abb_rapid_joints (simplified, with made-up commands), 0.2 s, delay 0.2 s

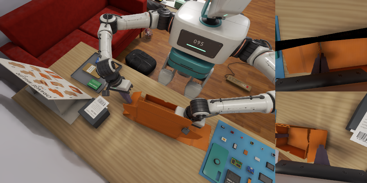R joints 97 45 -93 85 112 -81 31, 511 -179 71, -4 35 -94, 13 -93 -35, 0. L joints 113 26 -120 97 110 -69 70, 467 120 15, 0 0 -100, 14 -99 0, 2. Torso joints 205. Base. Camera 741 20 735, -40 -25 -88, -53 85 0
T_ROB_R: MoveAbsJ [97.2,45.1,-93.1,85.1,112.3,-81.3,31.1], v10, fine, tool0;
T_ROB_R: g_MoveTo 0.0;
T_ROB_L: MoveAbsJ [112.9,26.0,-120.0,96.7,109.5,-69.4,69.9], v10, fine, tool0;
T_ROB_L: g_MoveTo 2.4;
Set_torso [204.9];
Set_base [0.0,0.0,0.0];

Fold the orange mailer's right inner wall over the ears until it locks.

T_ROB_R: MoveAbsJ [94.6,44.8,-89.4,84.3,117.8,-79.1,30.3], v150, fine, tool0;
T_ROB_R: g_MoveTo 55.5;
T_ROB_L: MoveAbsJ [111.7,25.7,-120.9,96.7,108.4,-68.0,70.1], v40, fine, tool0;
T_ROB_L: g_MoveTo 0.0;
Set_torso [204.1];
